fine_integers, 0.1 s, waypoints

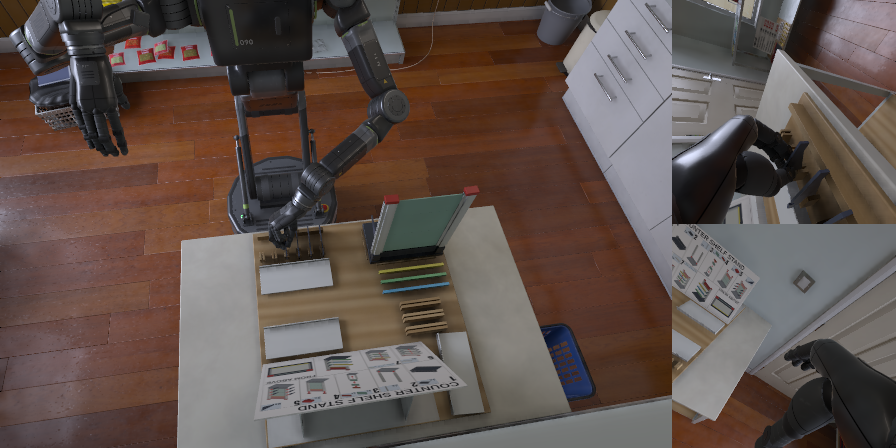R 472 -283 1316, 0 0 -100, 100 0 0, 96, tips 15 -12 123, 21 106 124, 4 106 125, -13 107 122, -28 104 102. L 546 3 869, 54 0 -84, 0 100 0, 0, tips 15 -41 124, 24 -54 125, 7 -54 125, -10 -41 57, -21 -40 52. Base. Camera 1096 19 1981, -47 11 -88, 15 99 4
47215,-28285,131630,22204,22217,46,9600,1496,-1204,12306,2111,10565,12424,395,10633,12532,-1254,10669,12163,-2814,10436,10223,54626,330,86895,48,25722,12,0,1528,-4099,12408,2429,-5376,12504,672,-5379,12514,-958,-4091,5716,-2134,-4036,5214,0,0,0

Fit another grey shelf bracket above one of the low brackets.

47215,-28254,131644,22223,22221,-27,9600,1492,-1200,12307,2112,10562,12425,393,10631,12533,-1256,10666,12164,-2816,10434,10224,54612,304,89435,28,25827,-39,0,1718,-5949,11649,2205,-4569,12171,514,-4477,12052,-963,-4102,5682,-2146,-4162,5100,48,-17,-1
